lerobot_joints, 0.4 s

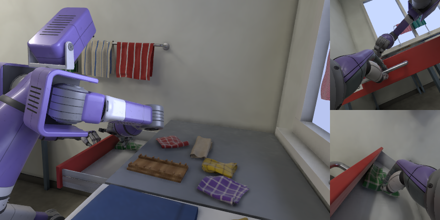R joints 113 12 -110 97 13 -60 94, 561 115 693, 28 12 -95, 87 39 31, 0, tips 15 38 125, 17 54 126, 6 44 64, -10 42 57. L joints 31 50 -14 93 141 -68 -94, 403 178 699, 5 -79 -62, -26 58 -77, 0, tips 14 -44 123, 21 -55 125, 4 -50 123, -12 -48 120. Torso joints 263. Base. Camera -189 -773 1157, 76 62 -21, 64 -76 6
{"right_j1.pos": 113.5, "right_j2.pos": 12.2, "right_j3.pos": -109.6, "right_j4.pos": 97.5, "right_j5.pos": 13.5, "right_j6.pos": -59.7, "right_j7.pos": 93.9, "right_grip.pos": 0, "right_thumb_x.pos": 14.8, "right_thumb_y.pos": 38.4, "right_thumb_z.pos": 124.9, "right_index_x.pos": 16.5, "right_index_y.pos": 53.6, "right_index_z.pos": 126.1, "right_middle_x.pos": 6.2, "right_middle_y.pos": 44.4, "right_middle_z.pos": 64.5, "right_ring_x.pos": -10.1, "right_ring_y.pos": 42.4, "right_ring_z.pos": 57.0, "left_j1.pos": 31.4, "left_j2.pos": 49.8, "left_j3.pos": -13.5, "left_j4.pos": 92.6, "left_j5.pos": 141.4, "left_j6.pos": -67.6, "left_j7.pos": -93.7, "left_grip.pos": 0, "left_thumb_x.pos": 14.0, "left_thumb_y.pos": -43.9, "left_thumb_z.pos": 122.9, "left_index_x.pos": 21.0, "left_index_y.pos": -55.4, "left_index_z.pos": 125.1, "left_middle_x.pos": 3.7, "left_middle_y.pos": -50.5, "left_middle_z.pos": 123.1, "left_ring_x.pos": -11.7, "left_ring_y.pos": -48.3, "left_ring_z.pos": 120.4, "t1.pos": 263.1, "forward.pos": 0.0, "left.pos": 0.0, "turn_left.pos": 0.0}

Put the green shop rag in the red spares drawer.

{"right_j1.pos": 113.5, "right_j2.pos": 12.2, "right_j3.pos": -109.6, "right_j4.pos": 97.5, "right_j5.pos": 13.4, "right_j6.pos": -59.7, "right_j7.pos": 93.9, "right_grip.pos": 20, "right_thumb_x.pos": 14.9, "right_thumb_y.pos": 23.4, "right_thumb_z.pos": 123.9, "right_index_x.pos": 14.9, "right_index_y.pos": 71.1, "right_index_z.pos": 124.5, "right_middle_x.pos": 6.2, "right_middle_y.pos": 43.3, "right_middle_z.pos": 72.1, "right_ring_x.pos": -10.0, "right_ring_y.pos": 39.9, "right_ring_z.pos": 65.5, "left_j1.pos": 31.3, "left_j2.pos": 50.0, "left_j3.pos": -13.4, "left_j4.pos": 92.9, "left_j5.pos": 141.5, "left_j6.pos": -67.5, "left_j7.pos": -93.6, "left_grip.pos": 0, "left_thumb_x.pos": 15.7, "left_thumb_y.pos": -61.1, "left_thumb_z.pos": 115.1, "left_index_x.pos": 20.6, "left_index_y.pos": -47.7, "left_index_z.pos": 122.2, "left_middle_x.pos": 4.2, "left_middle_y.pos": -49.0, "left_middle_z.pos": 122.8, "left_ring_x.pos": -11.7, "left_ring_y.pos": -48.1, "left_ring_z.pos": 120.3, "t1.pos": 263.2, "forward.pos": 0.1, "left.pos": 0.0, "turn_left.pos": 0.0}
